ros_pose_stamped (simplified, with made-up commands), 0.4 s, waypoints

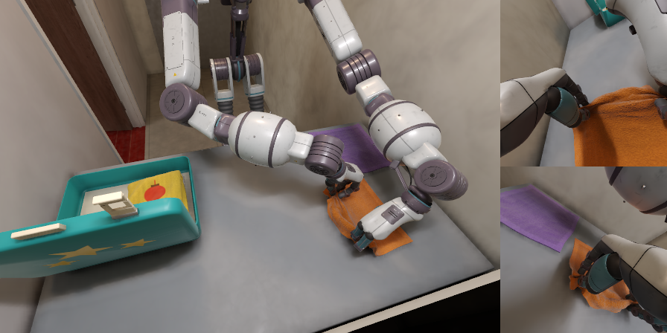R 721 116 50, 0 0 -100, 11 99 0, 1, tips 21 48 152, 30 69 154, 6 69 154. L 887 100 50, 0 0 -100, -25 97 0, 0, tips 23 -48 152, 31 -69 154, 6 -67 152. Base. Camera 1044 -305 690, -61 21 -76, 31 95 2
right_pose: {position: {x: 0.7207, y: 0.1158, z: 0.0504}, orientation: {x: 0.056, y: 0.998, z: -0.001, w: 0.000}}
right_gripper: {position: 0.0006}
right_thumb: {thumb_x: 0.0215, thumb_y: 0.0478, thumb_z: 0.1520}
right_index: {index_x: 0.0303, index_y: 0.0688, index_z: 0.1539}
right_middle: {middle_x: 0.0058, middle_y: 0.0689, middle_z: 0.1541}
left_pose: {position: {x: 0.8870, y: 0.1004, z: 0.0504}, orientation: {x: 0.126, y: -0.992, z: -0.002, w: 0.000}}
left_gripper: {position: 0.0000}
left_thumb: {thumb_x: 0.0233, thumb_y: -0.0476, thumb_z: 0.1520}
left_index: {index_x: 0.0311, index_y: -0.0685, index_z: 0.1543}
left_middle: {middle_x: 0.0064, middle_y: -0.0668, middle_z: 0.1522}
base: {forward: 0.0000, left: 0.0000, turn_left: 0.000}

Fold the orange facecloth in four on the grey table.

right_pose: {position: {x: 0.7182, y: 0.0682, z: 0.0478}, orientation: {x: 0.045, y: 0.999, z: -0.004, w: -0.004}}
right_gripper: {position: 0.0000}
right_thumb: {thumb_x: 0.0244, thumb_y: 0.0687, thumb_z: 0.1440}
right_index: {index_x: 0.0294, index_y: 0.0542, index_z: 0.1480}
right_middle: {middle_x: 0.0059, middle_y: 0.0611, middle_z: 0.1510}
left_pose: {position: {x: 0.8846, y: 0.0564, z: 0.0486}, orientation: {x: 0.117, y: -0.993, z: -0.002, w: 0.001}}
left_thumb: {thumb_x: 0.0239, thumb_y: -0.0681, thumb_z: 0.1440}
left_index: {index_x: 0.0295, index_y: -0.0529, index_z: 0.1481}
left_middle: {middle_x: 0.0058, middle_y: -0.0641, middle_z: 0.1512}
